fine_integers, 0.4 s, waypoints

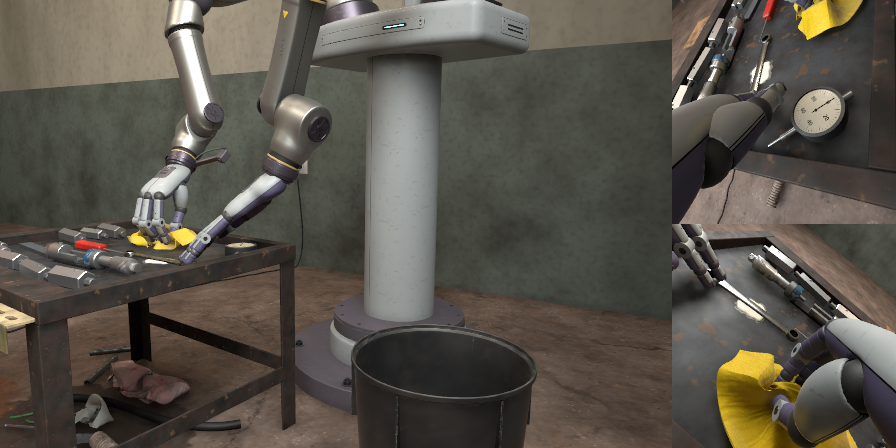R 486 -211 16, 0 6 -100, 95 31 2, 1, tips 18 49 130, 24 67 136, 6 67 135, -14 72 134. L 458 47 7, -12 11 -99, -73 66 16, 35, tips 61 -114 82, 33 -159 106, 5 -174 106, -22 -160 106. Camera 1004 777 211, -70 -70 -15, -70 71 0
48551,-21120,1608,-18244,-25126,-696,146,1818,4906,13050,2391,6708,13599,550,6696,13503,-1368,7224,13391,45848,4689,668,12424,-28071,-2279,3530,6077,-11433,8157,3347,-15876,10570,550,-17351,10591,-2224,-16030,10599

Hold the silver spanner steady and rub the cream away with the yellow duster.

48363,-21126,1331,-18217,-25044,-662,60,2027,6546,12376,2239,4943,13033,550,5849,13330,-1337,6388,13402,45565,4815,351,12564,-27918,-2398,3209,6253,-11432,8173,3390,-15885,10610,550,-16661,11478,-2253,-16001,10574
